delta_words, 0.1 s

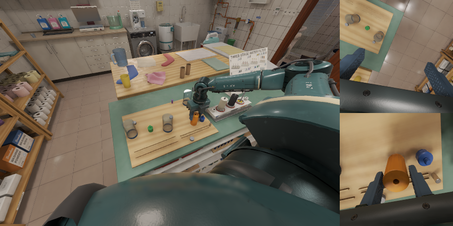R 146 491 447, 0 100 0, 93 0 37, 45. L -242 -6 222, 0 100 0, -82 0 -57, 110. Base. Head -34 46. Camera 563, 0 72 70, 100 0 0

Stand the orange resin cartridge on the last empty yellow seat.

R right 0 close 13 B500500500 E501499
